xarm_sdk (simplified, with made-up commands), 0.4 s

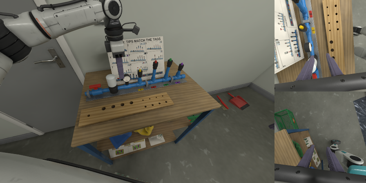R 320 -384 193, 0 0 -100, -100 7 0, 45. L 530 180 188, 1 0 -100, -90 -44 -1, 45. Base. Head 11 46. Camera 149 16 472, 68 13 -72, 19 -98 0
right.set_servo_cartesian([319.7, -384.0, 192.8, -179.7, 0.1, -94.2])
right.set_gripper_position(299)
left.set_servo_cartesian([529.6, 179.9, 188.3, -179.4, -0.2, -63.7])
left.set_gripper_position(298)
base.move(0.0, 0.0, 0.0)
head.move(11.2, 46.2)

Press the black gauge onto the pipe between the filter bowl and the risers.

right.set_servo_cartesian([319.8, -384.1, 192.9, -179.7, 0.0, -94.2])
left.set_servo_cartesian([454.6, 185.3, 197.0, -180.0, 0.0, -63.7])
base.move(-0.1, 0.0, 0.0)
